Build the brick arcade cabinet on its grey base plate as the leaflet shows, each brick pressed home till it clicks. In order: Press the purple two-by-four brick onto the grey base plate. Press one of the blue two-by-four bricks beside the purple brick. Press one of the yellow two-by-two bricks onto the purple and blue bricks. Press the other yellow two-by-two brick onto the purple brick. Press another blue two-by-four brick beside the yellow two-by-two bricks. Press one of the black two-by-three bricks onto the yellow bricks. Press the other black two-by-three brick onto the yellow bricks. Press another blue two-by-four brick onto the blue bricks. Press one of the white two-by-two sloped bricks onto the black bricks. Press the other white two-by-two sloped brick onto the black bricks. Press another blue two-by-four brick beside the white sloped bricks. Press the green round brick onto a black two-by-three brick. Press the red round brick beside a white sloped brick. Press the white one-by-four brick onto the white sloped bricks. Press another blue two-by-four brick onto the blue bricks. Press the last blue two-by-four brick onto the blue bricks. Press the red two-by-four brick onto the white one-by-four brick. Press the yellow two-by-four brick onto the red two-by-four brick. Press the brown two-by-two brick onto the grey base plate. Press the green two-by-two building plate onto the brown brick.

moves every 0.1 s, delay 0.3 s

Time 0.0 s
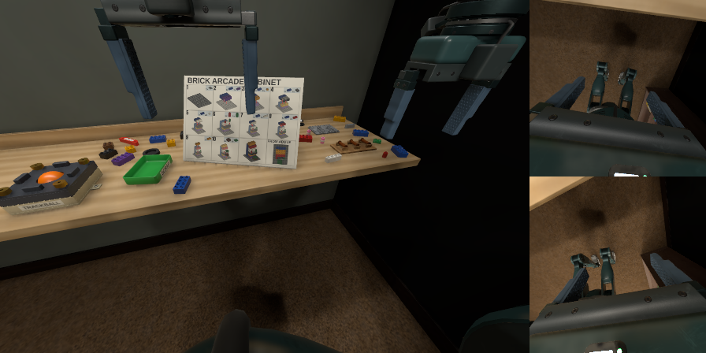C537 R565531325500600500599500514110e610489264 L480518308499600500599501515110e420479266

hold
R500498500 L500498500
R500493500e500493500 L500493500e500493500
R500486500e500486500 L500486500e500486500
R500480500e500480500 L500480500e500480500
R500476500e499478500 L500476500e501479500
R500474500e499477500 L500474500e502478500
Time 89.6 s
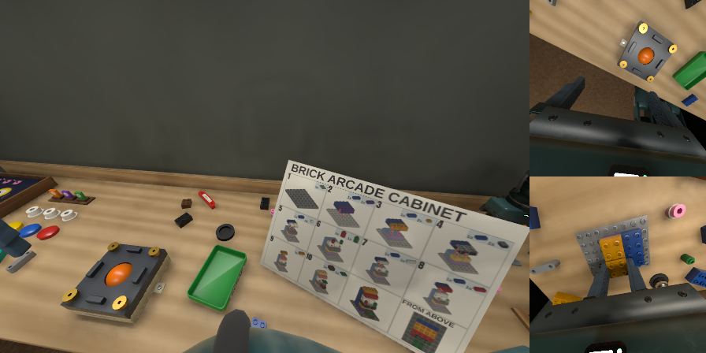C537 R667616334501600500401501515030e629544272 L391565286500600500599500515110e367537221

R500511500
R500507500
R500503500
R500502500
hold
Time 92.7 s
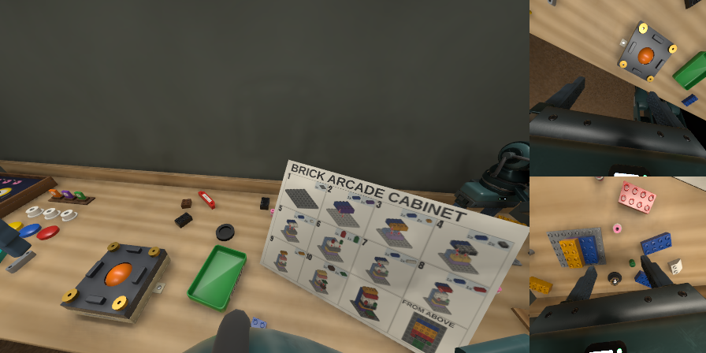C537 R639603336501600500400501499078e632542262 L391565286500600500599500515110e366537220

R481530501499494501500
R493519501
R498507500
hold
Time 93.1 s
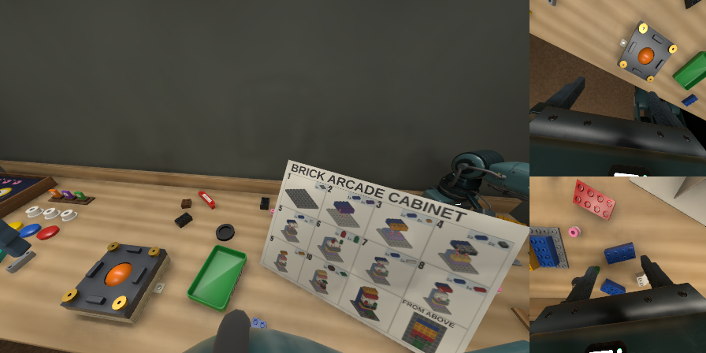C537 R619611337501600500401500487078e631542265 L391565286500600500599500515110e366537220

hold
R503508500500500500497
R506515499
R505517498
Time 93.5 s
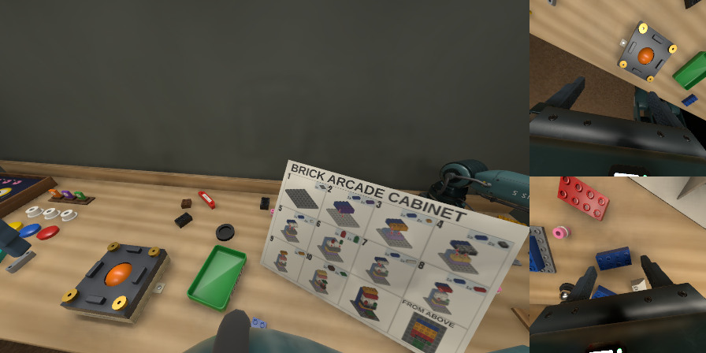C537 R617617338500600500401500484078e631543267 L391565286500600500599500515110e366537220

R502514499
R500508500
hold
hold
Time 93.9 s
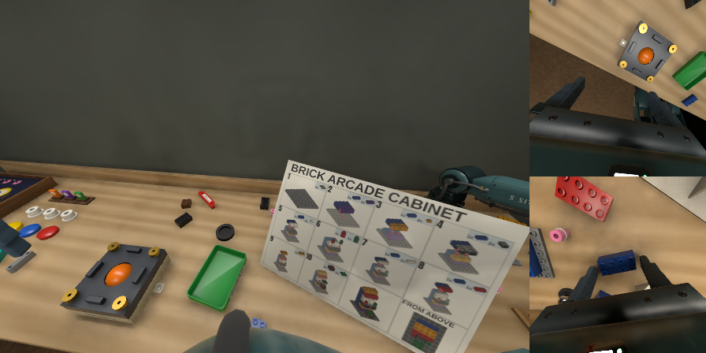C537 R619621337500600499401500484075e631544267 L391565286500600500599500515110e366537220

R500500500501500500477
hold
hold
hold
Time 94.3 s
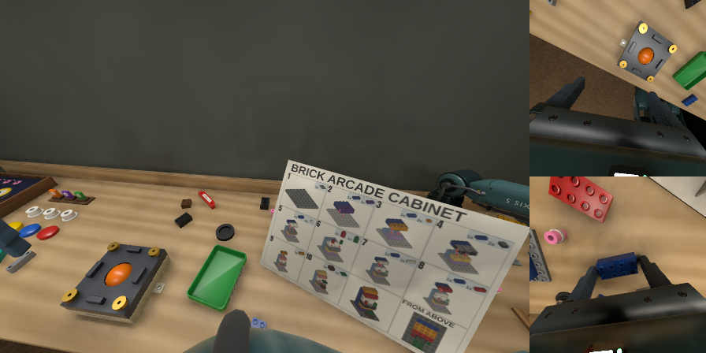C537 R619623337500600500401500484075e630544268 L391565286500600500599500515110e366537220

hold
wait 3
R500483500500497500500
R502465500500491500500
R510455498500479500500
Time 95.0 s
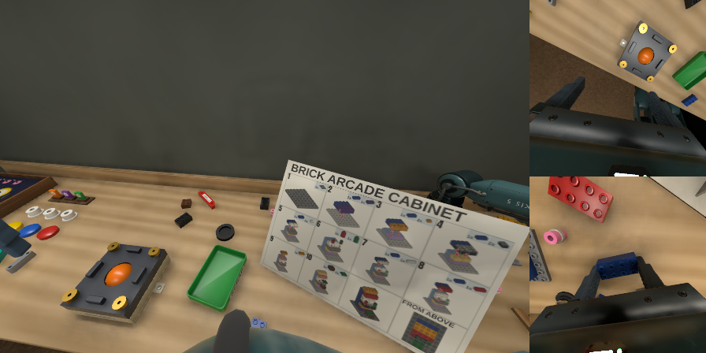C537 R619623337500600500401500484062e631544267 L391565286500600500599500515110e366537220

R520457496499468500500
R534466495499463500500
R543478494500463500500
R550489492500462500500
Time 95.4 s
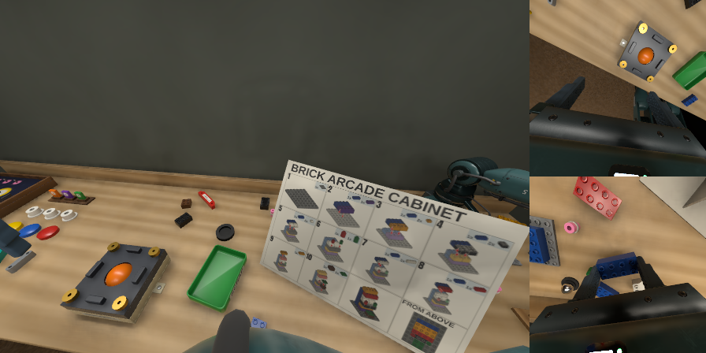C537 R621612337500600501405500469062e632543264 L391565286500600500599500515110e366537220

R551497492500462499500
R552505492500461499500
R547511493500464499500
R533520495500472500500
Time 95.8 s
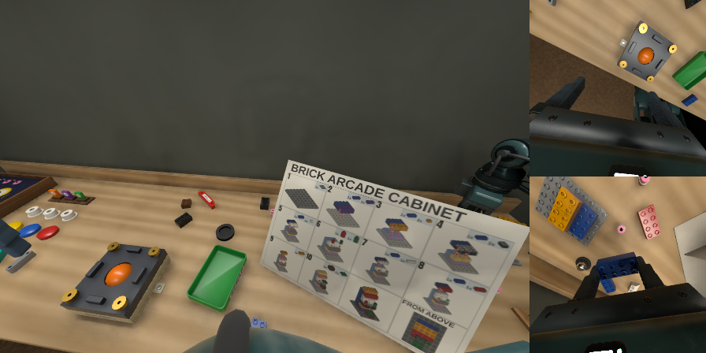C537 R637601334499600500434499425062e633542260 L391565286500600500599500515110e366537220

R517525498500482500500
R506518499500491499500
R501506500
hold
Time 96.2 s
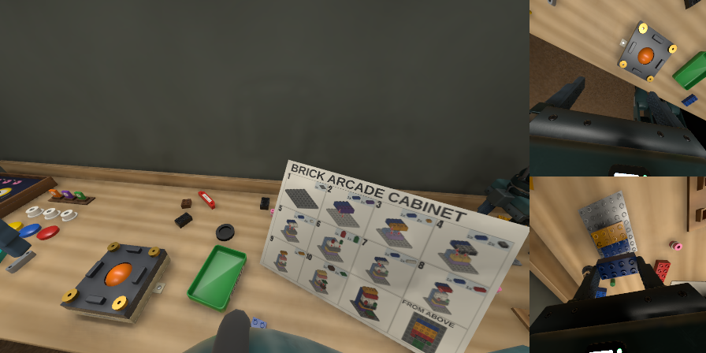C537 R656605331499600500477500403062e632542261 L391565286500600500599500515110e366537220

hold
R500505500
R500510500
R501512500
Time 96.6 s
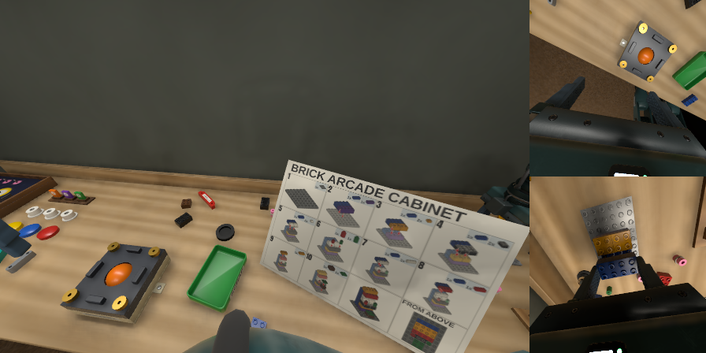C537 R658610331500600500485500401062e632543262 L391565286500600500599500515110e366537220

R501511500
R501509500
R500507500
R500509500
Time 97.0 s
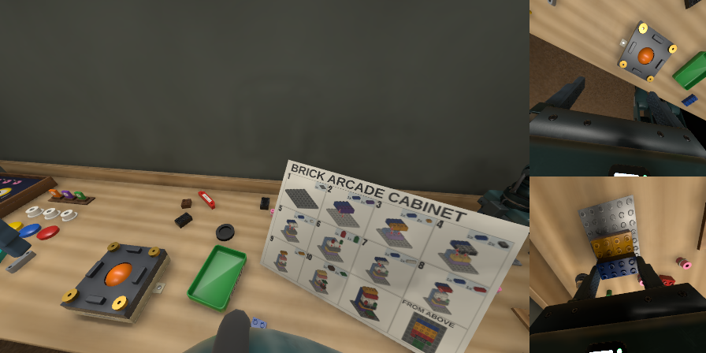C537 R658614331500600500485500401062e632543263 L391565286500600500599500515110e366537220

R500511500
R500514500
R500517500
hold
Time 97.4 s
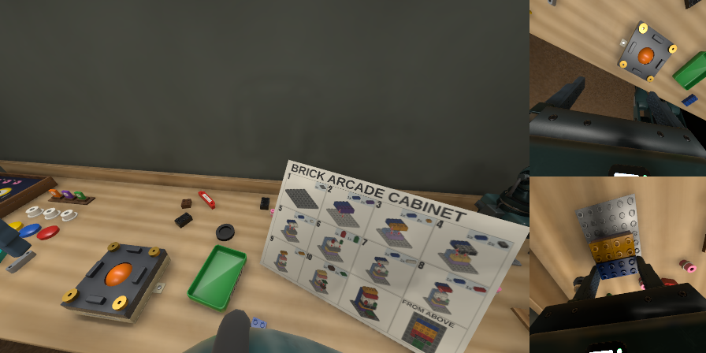C537 R659616331501600500485500401062e632544264 L391565286500600500599500515110e367537221

R500514500
R500508500
R500502500
R500501500
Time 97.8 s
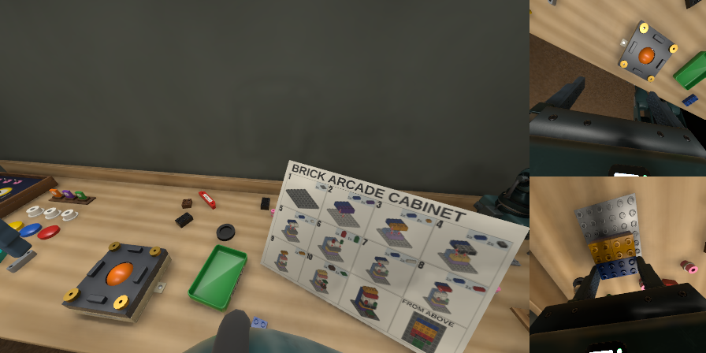C536 R659617332501600500485500401062e632544265 L392566286500600500599499515110e367537221

R500500500
hold
hold
R500500500500500500510
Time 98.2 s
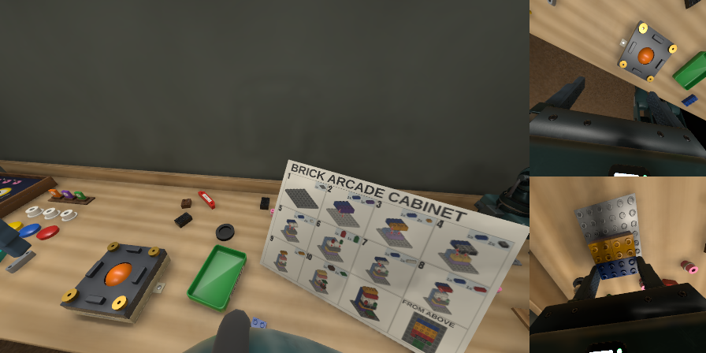C537 R659617331501600500485500401062e632544263 L391565286500600500599500515110e366537220

R500500500500500500509
hold
hold
hold
hold
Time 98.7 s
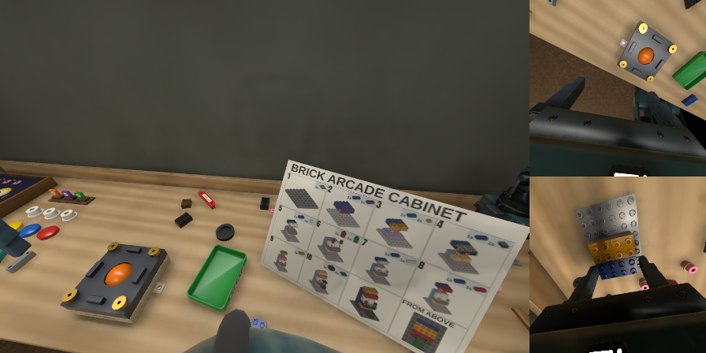C537 R658617331501600500485500401071e632544263 L391565286500600500599500515110e366537220

R499485501
R497470503500500500496
R489462511
R481463520500499500497
R474468528e494493520 Le500501500
R470473532
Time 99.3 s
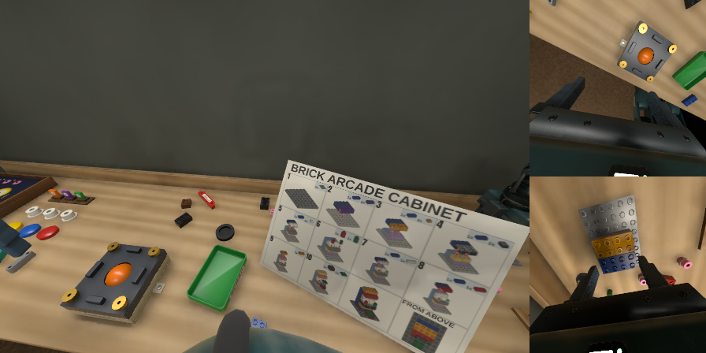C537 R658611332500600500485500401067e632543262 L391565286500600500599500515110e366537220

R468476534
R467479533500499500500
R468480533
R470482532500499500497
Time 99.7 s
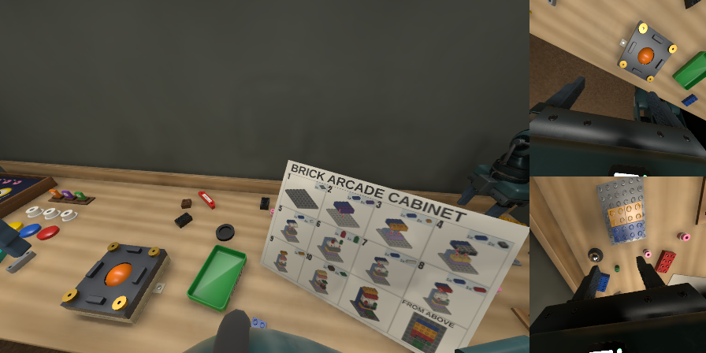C537 R648597342500600500486500401064e630541269 L391566286500600500599500515110e366537220

R474485528
R479488522
R489493512
hold
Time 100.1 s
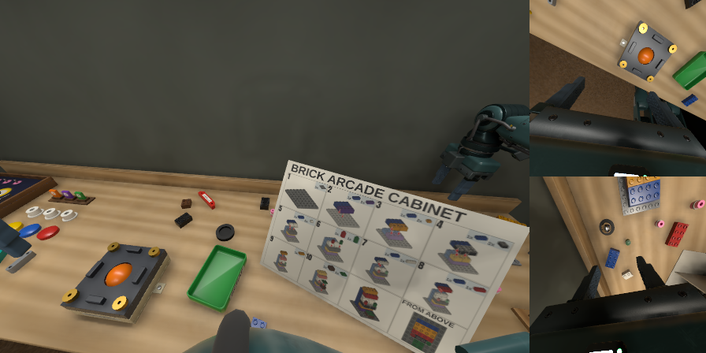C537 R634589356500600500487500401064e624538282 L391566286500600500599500515110e366537220

hold
hold
hold
hold
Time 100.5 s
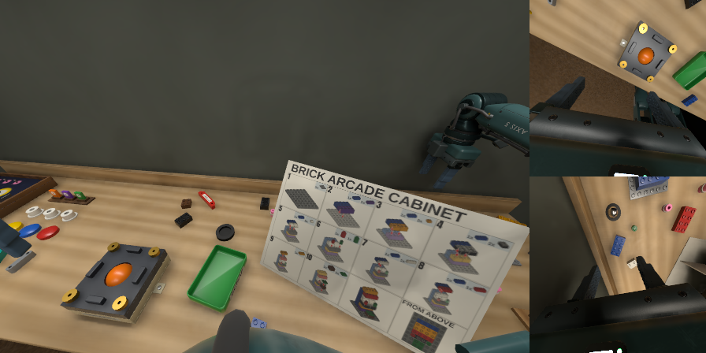C537 R629585362500600500487500401062e620537288 L391566286500600500599500515110e366537220

B500501500
B501503500
B501505500
B502508500
B503511500
B504514500
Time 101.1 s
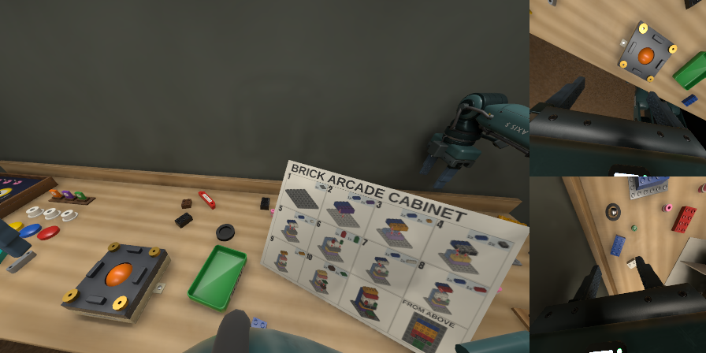C537 R629586362500600500487500401061e620537288 L391565286500600500599500515110e366537220

B504516500
B504519500
B505522500
B506524500
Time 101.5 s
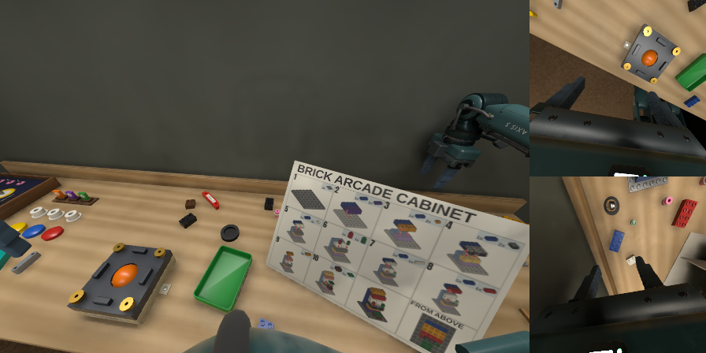C537 R629586362500600500487500401061e620537288 L391565286500600500599500515110e366537220

B507526500
B507528500
B508530500
B508532500
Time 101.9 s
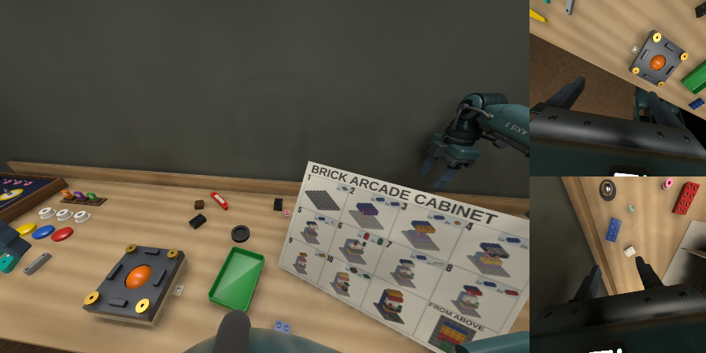C537 R629586362500600500487500401061e620537288 L391565286500600500599500515110e366537220

B508534500
B508535500
B509536500
B510538500
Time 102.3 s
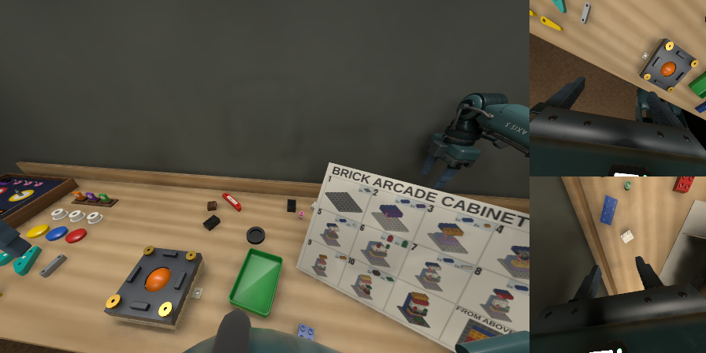C537 R629586362500600500487500401061e620537288 L391565286500600500599500515110e366537220

B510539500
B510540500
B510540500
B510541500
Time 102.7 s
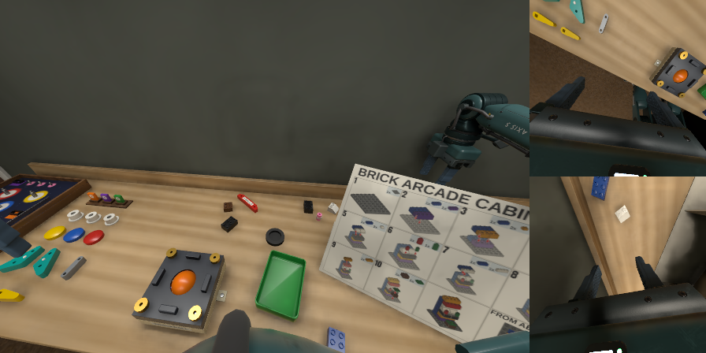C537 R629586362500600500487500401061e620537288 L391565286500600500599500515110e366537220

B510541500
B510541501
B510541501
B510540500
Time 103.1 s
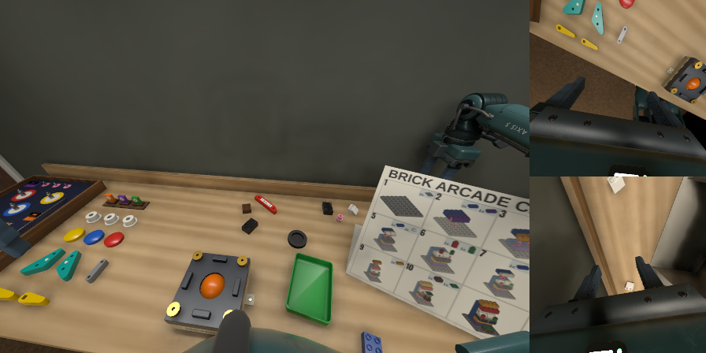C537 R629586362500600500487500401061e620537288 L391565286500600500599500515110e366537220

B510540500
R500500500 B510540500
B510539500
B510537500
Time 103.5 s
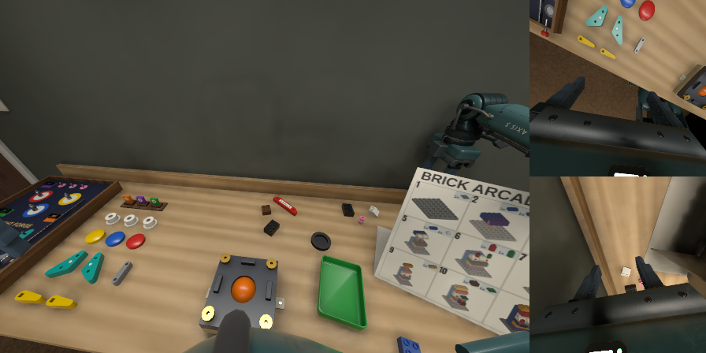C537 R629586362500600500487500401061e620537288 L391566286500600500599500515110e366537220

B509536500
B508535500
B508533500
B508531500
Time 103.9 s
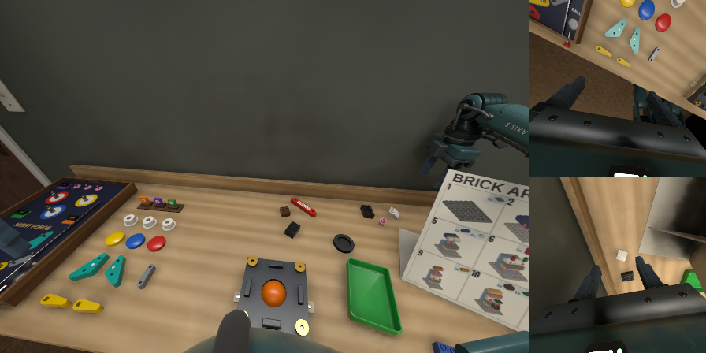C537 R629585362500600500487500401061e620537288 L391566286500600500599500515110e366537220

B508529500
B507527500
B506525500
B505523500
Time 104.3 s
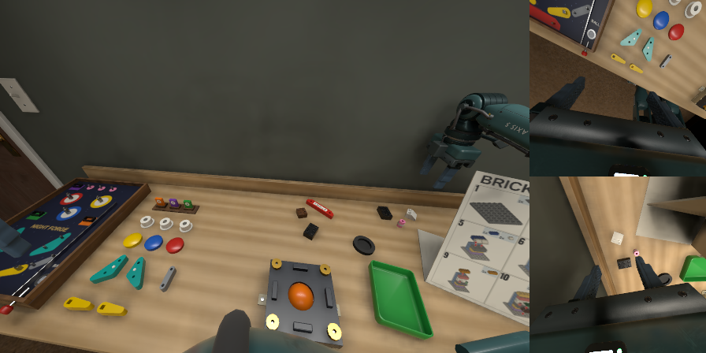C537 R629585362500600500487500401061e620537288 L391566286500600500599500515110e366537220

B505520500
B505517500
B504515500
B503513500
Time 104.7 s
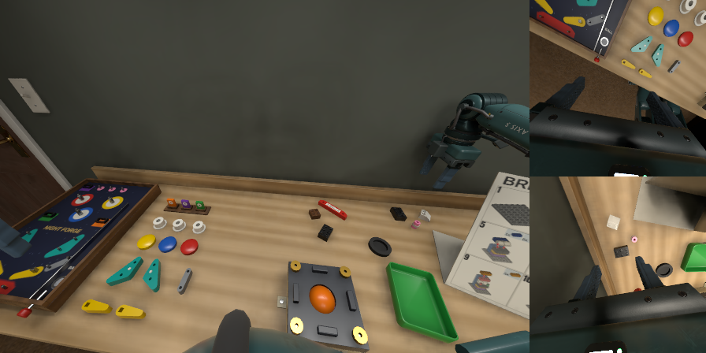C537 R629586362500600500487500401061e620537288 L391566286500600500599500515110e366537220

B502510500
B502507500
B501504500
hold
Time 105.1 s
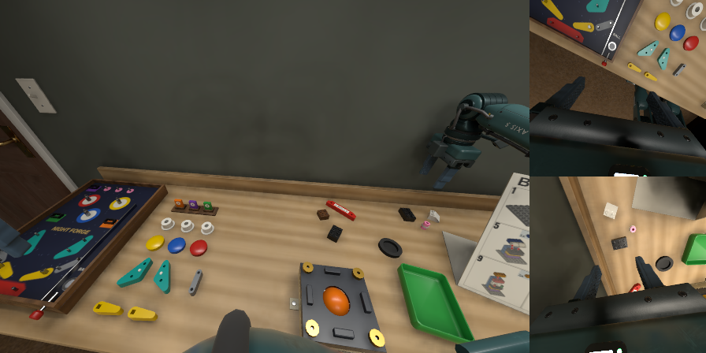C537 R629586362500600500487500401061e620537288 L391566286500600500599500515110e366537220

hold
R500513500
R500527500
R500539500
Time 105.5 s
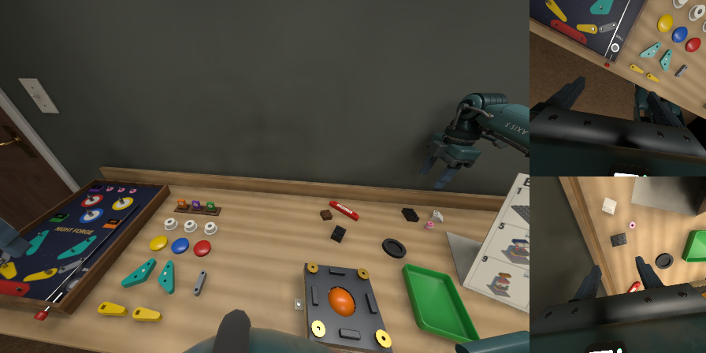C537 R629586362500600500487500401061e620537288 L391566286500600500599500515110e366537220

R500543500
R500545500
R500542501
R500535501
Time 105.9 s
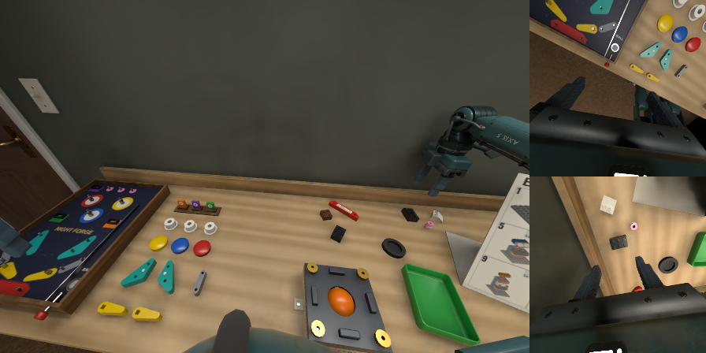C537 R629595362500600500487500401061e620540288 L391566286500600500599500515110e366537220

R500528500
R501515500
R500505500
R500500500
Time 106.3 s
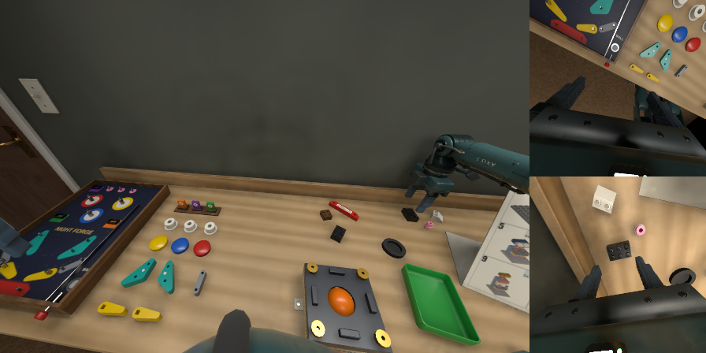C537 R629613362500600500487500401061e619545289 L391565286500600500599500515110e366537220

hold
R501501499500500500497
R504507497
R507514495
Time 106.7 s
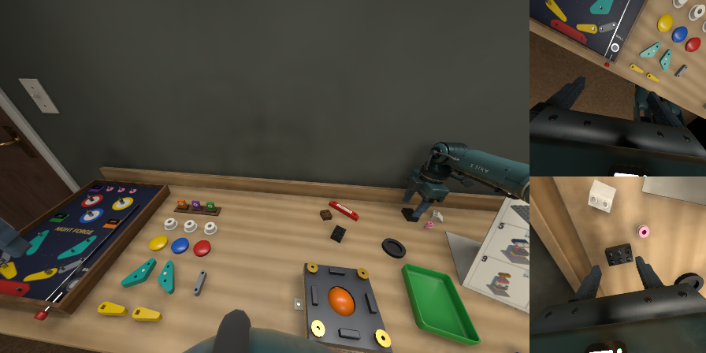C537 R629617362500600500487500401061e619547289 L391566286500600500599500515110e366537220

R506517496
R502515498
R500509500
hold
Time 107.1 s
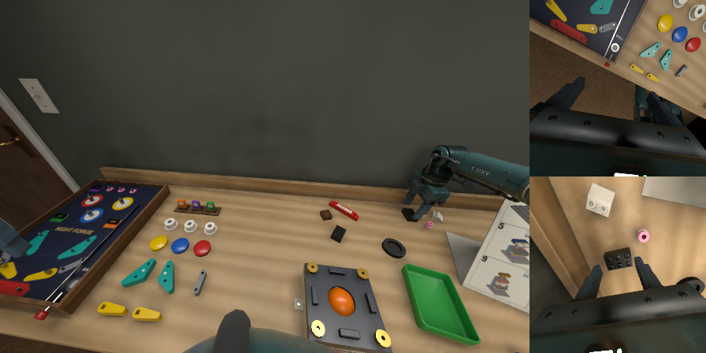C537 R630619361500600500487500401058e619548289 L391566286500600500599500515110e366537220

hold
R499499500500500501478
hold
R500500500500500500500
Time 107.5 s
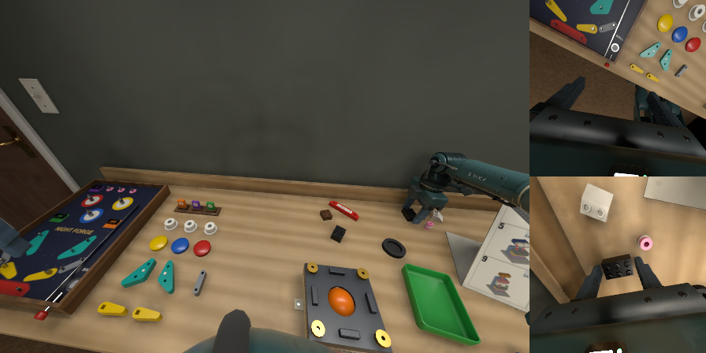C537 R631624360500600500487500401058e619549289 L391566286500600500599500515110e366537220

hold
hold
hold
R500483500500502500500
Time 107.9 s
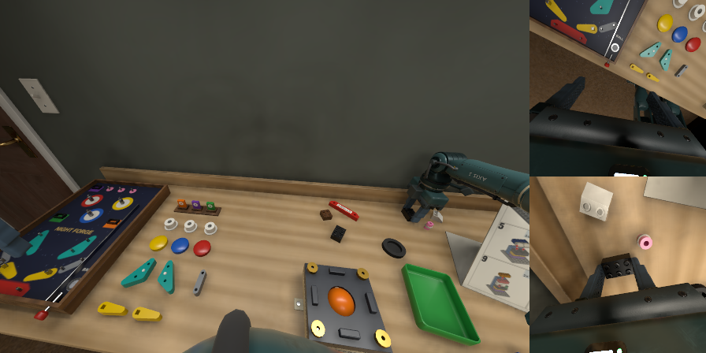C537 R631623360500600500487500401046e619549289 L391566286500600500599500515110e366537220

R499465499500505500500
R493454496500511500500
R486455491500517500500
R478460486500520500500
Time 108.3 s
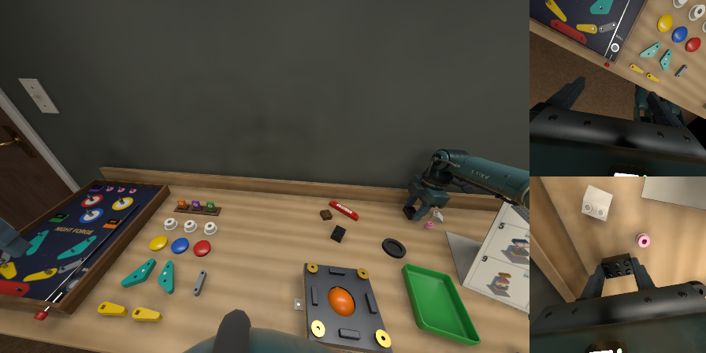C537 R631619360500600500485500401046e619548288 L391565286500600500599500515110e366537220

R471466483500520500500
R464473480499520500500
R461479478499520500500
R459483477499520500500
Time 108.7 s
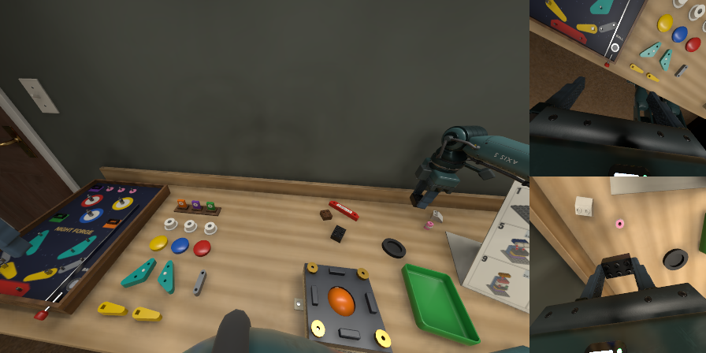C537 R624601356500600501462501407046e624543282 L391566286500600500599500515110e366537220

R458485476500520501500e504495489
R459487476500520501500e503495491
R459487476500520501500e501495496
R458486477499520500500
